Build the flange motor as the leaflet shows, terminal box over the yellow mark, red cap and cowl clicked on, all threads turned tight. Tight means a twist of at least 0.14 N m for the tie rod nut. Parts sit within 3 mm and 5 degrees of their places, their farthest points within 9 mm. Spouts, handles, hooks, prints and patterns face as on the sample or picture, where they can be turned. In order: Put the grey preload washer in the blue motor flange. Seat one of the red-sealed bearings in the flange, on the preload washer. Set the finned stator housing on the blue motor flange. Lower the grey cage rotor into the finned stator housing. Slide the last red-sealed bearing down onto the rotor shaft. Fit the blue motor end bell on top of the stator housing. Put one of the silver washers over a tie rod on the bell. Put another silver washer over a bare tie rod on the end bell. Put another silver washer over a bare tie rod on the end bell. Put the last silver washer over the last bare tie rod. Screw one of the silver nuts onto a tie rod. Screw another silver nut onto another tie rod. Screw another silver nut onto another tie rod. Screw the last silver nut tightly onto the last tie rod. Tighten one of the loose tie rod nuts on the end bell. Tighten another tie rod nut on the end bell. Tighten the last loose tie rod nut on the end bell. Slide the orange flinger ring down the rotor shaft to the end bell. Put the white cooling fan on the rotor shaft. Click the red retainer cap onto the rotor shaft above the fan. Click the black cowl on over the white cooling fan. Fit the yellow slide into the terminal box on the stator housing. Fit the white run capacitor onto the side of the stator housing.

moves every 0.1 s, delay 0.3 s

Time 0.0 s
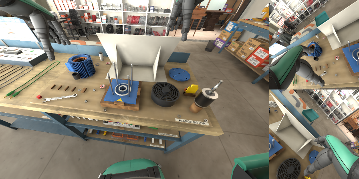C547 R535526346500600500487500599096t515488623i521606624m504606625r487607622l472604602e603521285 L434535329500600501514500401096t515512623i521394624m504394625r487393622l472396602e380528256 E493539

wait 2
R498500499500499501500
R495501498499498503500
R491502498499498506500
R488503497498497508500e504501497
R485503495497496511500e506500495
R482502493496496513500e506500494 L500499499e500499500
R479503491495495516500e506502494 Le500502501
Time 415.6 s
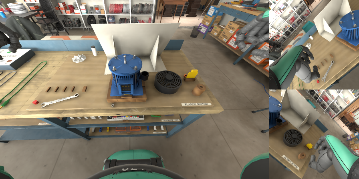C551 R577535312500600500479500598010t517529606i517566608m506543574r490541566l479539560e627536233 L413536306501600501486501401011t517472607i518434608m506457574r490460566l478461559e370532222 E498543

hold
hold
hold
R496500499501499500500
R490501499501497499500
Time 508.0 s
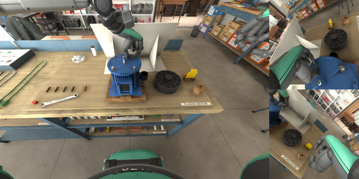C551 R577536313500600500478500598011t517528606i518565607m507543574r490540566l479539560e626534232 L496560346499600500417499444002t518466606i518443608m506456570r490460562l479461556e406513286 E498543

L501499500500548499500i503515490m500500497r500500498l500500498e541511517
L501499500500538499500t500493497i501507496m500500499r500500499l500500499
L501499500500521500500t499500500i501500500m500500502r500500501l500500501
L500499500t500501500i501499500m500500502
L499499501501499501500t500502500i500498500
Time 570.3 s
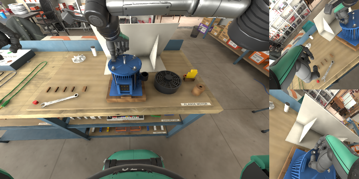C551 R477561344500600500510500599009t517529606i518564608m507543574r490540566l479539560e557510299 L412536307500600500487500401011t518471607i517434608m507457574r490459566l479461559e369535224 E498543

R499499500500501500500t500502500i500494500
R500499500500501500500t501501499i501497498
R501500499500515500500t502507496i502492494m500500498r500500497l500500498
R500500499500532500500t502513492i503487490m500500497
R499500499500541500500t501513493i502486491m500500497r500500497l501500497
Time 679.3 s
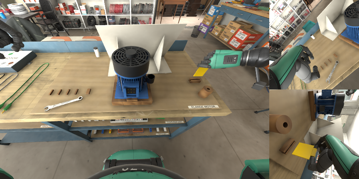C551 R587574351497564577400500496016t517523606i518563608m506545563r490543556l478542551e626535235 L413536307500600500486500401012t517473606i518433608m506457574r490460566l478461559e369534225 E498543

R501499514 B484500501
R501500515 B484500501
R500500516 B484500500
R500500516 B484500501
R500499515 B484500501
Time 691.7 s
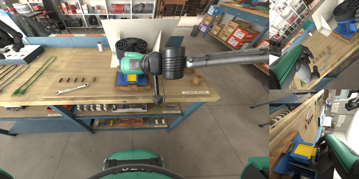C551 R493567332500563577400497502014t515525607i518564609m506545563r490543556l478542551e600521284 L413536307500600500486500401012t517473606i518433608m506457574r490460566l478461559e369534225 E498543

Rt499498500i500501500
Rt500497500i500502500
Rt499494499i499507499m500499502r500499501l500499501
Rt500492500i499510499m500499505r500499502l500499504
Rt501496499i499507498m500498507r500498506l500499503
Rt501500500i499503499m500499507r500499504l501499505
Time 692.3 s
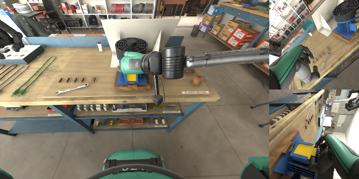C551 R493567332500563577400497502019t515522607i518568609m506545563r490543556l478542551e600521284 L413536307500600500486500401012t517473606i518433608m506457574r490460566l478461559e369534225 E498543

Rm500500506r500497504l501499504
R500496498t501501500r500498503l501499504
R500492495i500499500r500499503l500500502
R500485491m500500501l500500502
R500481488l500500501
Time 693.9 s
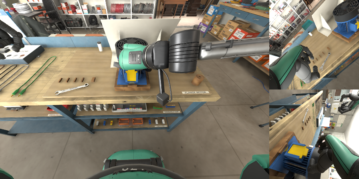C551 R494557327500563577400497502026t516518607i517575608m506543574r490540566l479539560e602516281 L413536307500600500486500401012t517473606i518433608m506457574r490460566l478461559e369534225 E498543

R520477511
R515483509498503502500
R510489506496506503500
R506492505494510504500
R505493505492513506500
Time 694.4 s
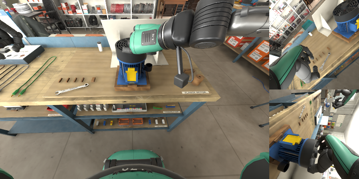C551 R504546333500564577400496504026t516518607i517575608m506543574r490540566l479539560e609513272 L413536307500600500486500401012t517473606i518433608m506457574r490460566l478461559e369534225 E498543

R505494505491515507500
R506494505491515507500
R506494504491515507500
R505495504491515507500e495492502
R505496505492515507500
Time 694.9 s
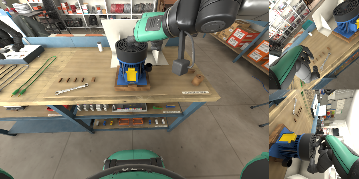C551 R507543335508574567404488525026t516518607i517575608m506543574r490540566l479539560e608512273 L413536307500600500486500401012t517473606i518433608m506457574r490460566l478461559e369534225 E498543

R505497505491514506500
R505497505491514507500
R505497504491515507500
R505498504491515507500
R504499504491515507500
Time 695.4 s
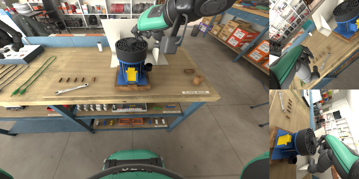C551 R510541337514585551416483551026t516518607i517575608m506543574r490540566l479539560e605508274 L413536307500600500486500401012t517473606i518433608m506457574r490460566l478461559e369534225 E498543

R504499504491515507500
R505499504491515506500
R506498505491514506500e495494502
R506498505491514507500
R506497505492515507500
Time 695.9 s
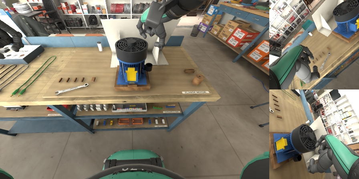C551 R512541338514594532436484575026t516518607i517575608m506543574r490540566l479539560e602507276 L413536307500600500486500401012t517473606i518433608m506457574r490460566l478461559e369534225 E498543

R507498505491515507500
R507497505491515507500
R507497505491514507500
R507497505492514506500
R508497505492513506500
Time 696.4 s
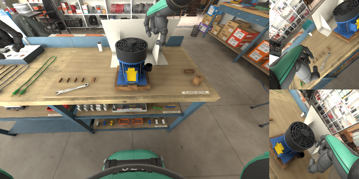C551 R515540341508599513460491591026t516518607i517575608m506543574r490540566l479539560e600506278 L413536307500600500486500401012t517473606i518433608m506457574r490460566l478461559e369534225 E498543

R511495507495508504500
R516493509
R521490511e506500494
R523488513e507500493
R519489511e504499495
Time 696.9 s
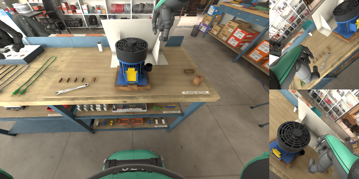C551 R520538343499600500479500598026t516518607i517575608m506543574r490540566l479539560e599506279 L413536307500600500486500401012t517473606i518433608m506457574r490460566l478461559e369534225 E498543

R512493507
R506496503
hold
hold
hold
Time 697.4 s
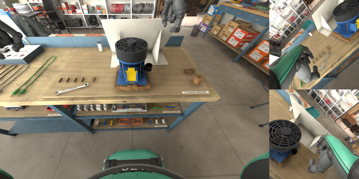C551 R529533348500600500479500598026t516518607i517575608m506543574r490540566l479539560e602506276 L413536307500600500486500401012t517473606i518433608m506457574r490460566l478461559e369534225 E498543

B501502500
B502509500
B505518500
B507528500
B510537500
B512546500
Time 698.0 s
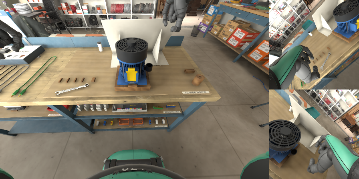C551 R529533348499600500479500598026t516518607i517575608m506543574r490540566l479539560e600506276 L413536307500600500486500401012t517473606i518433608m506457574r490460566l478461559e366534225 E498543

B514552500
B516558500
B517562500
B518566499
B518568499
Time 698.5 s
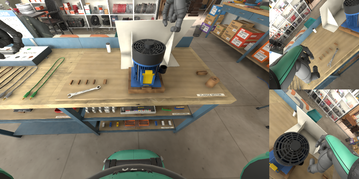C551 R529533348499600500479500598026t516518607i517575608m506543574r490540566l479539560e602506276 L413536307500600500486500401012t517473606i518433608m506457574r490460566l478461559e369534225 E498543

B518569500
B517567500
B517565500
B516561500
B515556500
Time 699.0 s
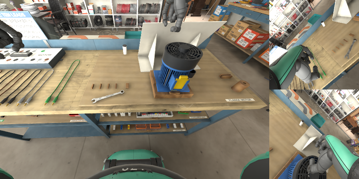C551 R529533348500600500479500598026t516518607i517575608m506543574r490540566l479539560e602506276 L413536307500600500486500401012t517473606i518433608m506457574r490460566l478461559e369534225 E498543

B513549500
B512541500
B509533500
B506524500
B503515500
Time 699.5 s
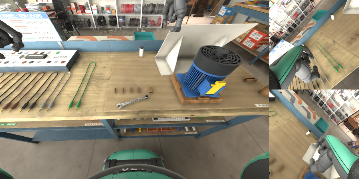C551 R529533348500600500479500598026t516518607i517575608m506543574r490540566l479539560e603506276 L413536307501600500486500401012t517473606i518433608m506457574r490460566l478461559e370534225 E498543

hold
hold
hold
hold
hold
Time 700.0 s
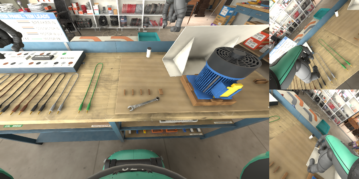C551 R529533348500600500479500598026t516518607i517575608m506543574r490540566l479539560e603506276 L413536307501600500486500401012t517473606i518433608m506457574r490460566l478461559e370534225 E498543

hold
hold
hold
R501502504500501501500i500501500
R500505510501503503500
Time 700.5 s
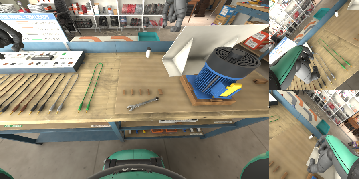C551 R529533348500600500479500598026t516518607i517575608m506543574r490540566l479539560e603506276 L413536307500600500486500401012t517473606i518433608m506457574r490460566l478461559e369534225 E498543

R499511520501506506500
R498516529501509508500
R498521537502512510500
R498523542503514512500e491509513
R498525545503515513500e489510514
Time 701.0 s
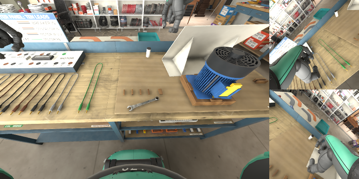C551 R529536353495600501484498599027t516518607i516576608m506543574r490540566l479539560e602507277 L413536307500600500486500401012t517473606i518433608m506457574r490460566l478461559e369534225 E498543

R498525546503515513500e487513516
R498526546503515513500e485514517
R498525546503515513500
R498526545503515513500
R498526545504515513500
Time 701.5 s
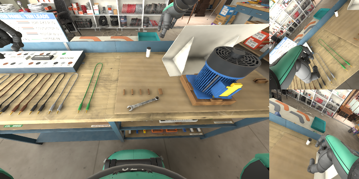C551 R526549377474596508511494599027t516518607i516576608m506543574r490540566l479539560e594514287 L413536307500600500486500401012t517473606i518433608m506457574r490460566l478461559e369534225 E498543

R497525546504515513500
R497525545503515513500e469518518
R497524542503514512500e466517517
R497522538503513511500
R498521528503510508500
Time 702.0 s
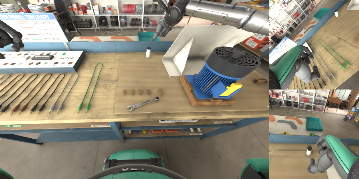C551 R524561399458588520536496593027t516518607i516576608m506543574r490540566l479539560e585522295 L413536307500600500486500401012t517473606i518433608m506457574r490460566l478461559e369534225 E498543

R499518518502507505500
R500515509
R500512503501502501500
R500507501
hold
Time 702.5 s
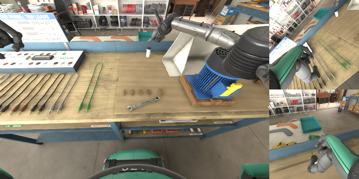C551 R523573416449580532553500585027t516518607i516576608m506543574r490540566l479539560e569531301 L413536307500600500486500401012t517473606i518433608m506457574r490460566l478461559e369534225 E498543

hold
hold
R500503499
R500508498
R500514498
R500518498
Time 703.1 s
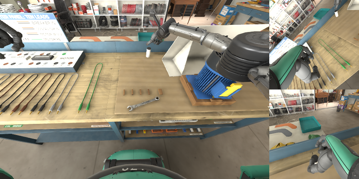C551 R523576417448579534555500584027t516518607i516576608m506543574r490540566l479539560e568533301 L413536307500600500486500401012t517473606i518433608m506457574r490460566l478461559e369534225 E498543

R500521498
R500520499
R500515500
R500511500
hold
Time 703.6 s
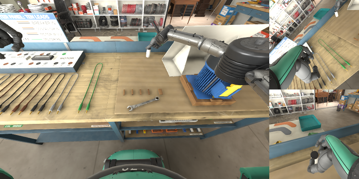C551 R523585416448579534555500584027t516518607i516576608m506543574r490540566l479539560e568537301 L413536307500600500486500401012t517473606i518433608m506457574r490460566l478461559e369534225 E498543

hold
hold
R500500500
R500501500t500503500i500497500
Rt500505500i500495500
Ri500495500
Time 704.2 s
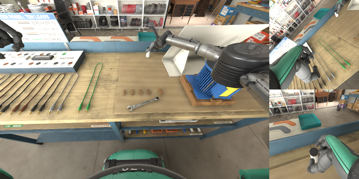C551 R523589417448579534555500584027t516518607i516576608m506543574r490540566l479539560e567539301 L413536307500600500486500401012t517473606i518433608m506457574r490460566l478461559e369534225 E498543

Ri501495500
Ri501495500
Rt501501500i501495500
Rt501503500i500495500
Rt500504500i500495500
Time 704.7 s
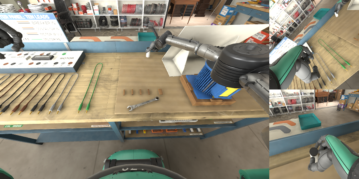C551 R522589417448579534555500584019t516523607i517569608m506543574r490540566l479539560e567539301 L413536307500600500486500401012t517473606i518433608m506457574r490460566l478461559e369534225 E498543

Rt500501499i500498499
Rt500505498i501494497m500500498r500500498l500500498
Rt501510496i502490495m500500497r500500497l501500497
Rt501511496i502490495m500500497
Rt501513495i503487494m500500497r500500497l501501497
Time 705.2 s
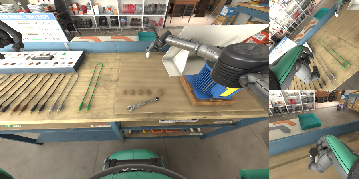C551 R522589417448579534555500584015t517524607i517565608m506543574r490540565l478539559e567539301 L413536307500600500486500401012t517473606i518433608m506457574r490460566l478461559e369534225 E498543

Ri502487494m500500497r500500497
Rm500500497l500500498
Rm500500497r500500497l500500498
hold
R500499500t500512495m500500497r500501497l500501498
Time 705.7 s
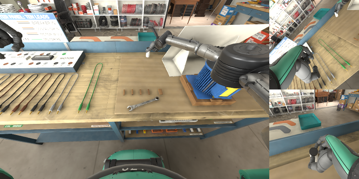C551 R522589417448579534555500584014t518526607i518565608m506544569r491540561l479540555e567539301 L413536307500600500486500401012t517473606i518433608m506457574r490460566l478461559e369534225 E498543

R500494500
R500487500e502490500
R500476499m500501498r499501499l500501499
R500466499
R500455499
R500448499r500502499l500500499
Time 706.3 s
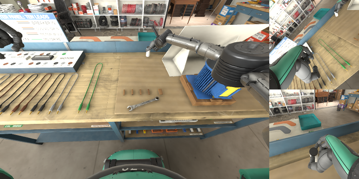C551 R523585417448579534555500584014t518526607i517565608m506544565r491541557l479541552e568536301 L413536307500600500486500401012t517473606i518433608m506457574r490460566l478461559e369534225 E498543

R500444500
R500443500e495475498
R499442500e491474497
R500442499
R501443497
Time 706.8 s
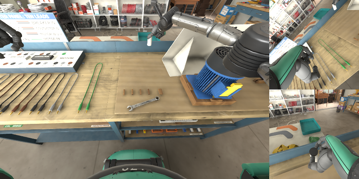C551 R522560416448579534555500584014t517526607i517565608m506545563r490543556l478542551e568525301 L413536307500600500486500401012t517473606i518433608m506457574r490460566l478461559e369534225 E498543

R503445494
R506451488500499500500
R510460481
R516470472500496500500e538484485
R521477465500493500500
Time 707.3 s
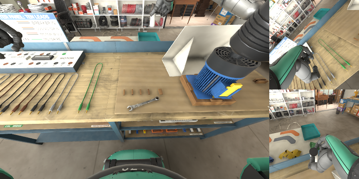C551 R523534415448579534555500584014t517526607i517565608m506545563r490543556l478542551e564515300 L413536307500600500486500401012t517473606i518433608m506457574r490460566l478461559e369534225 E498543

R525486457500491500500
R526493452500491501500
R527498450499491501500
R528500450499491500500e548509466
R527500450499491500500e543509463
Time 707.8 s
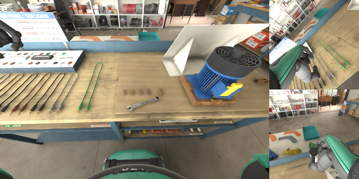C551 R533518397446579529546499589014t517526607i517565608m506545563r490543556l478542551e590510288 L413536307500600500486500401012t517473606i518433608m506457574r490460566l478461559e369534225 E498543

R527501449499491500500e539513462
R527502449499491500500e534514462
R527501450499491500500
R527500450499492500500
R528501450499492500500
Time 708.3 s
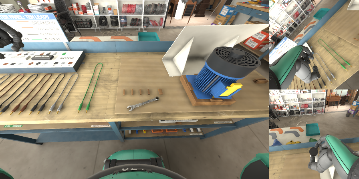C551 R546518374442579521534500594014t517526607i517565608m506545563r490543556l478542551e608514273 L413536307500600500486500401012t517473606i518433608m506457574r490460566l478461559e369534225 E498543

R527501450500491500500
R528501451499491500500
R531500453499491500500
R536500457499490500500
R543501465499490500500
